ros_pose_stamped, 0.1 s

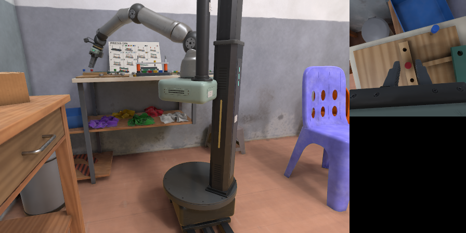R 809 33 874, 34 25 -91, 58 -82 0, 31. Base. Camera -402 906 876, 51 -82 -26, -85 -52 -1
pose: {position: {x: 0.8090, y: 0.0332, z: 0.8737}, orientation: {x: -0.930, y: -0.297, z: -0.206, w: 0.066}}
gripper: {position: 0.0309}
base: {forward: 0.0000, left: 0.0000, turn_left: 0.000}

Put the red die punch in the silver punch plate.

pose: {position: {x: 0.8092, y: 0.0331, z: 0.8593}, orientation: {x: -0.930, y: -0.301, z: -0.203, w: 0.064}}
base: {forward: 0.0000, left: 0.0000, turn_left: 0.001}
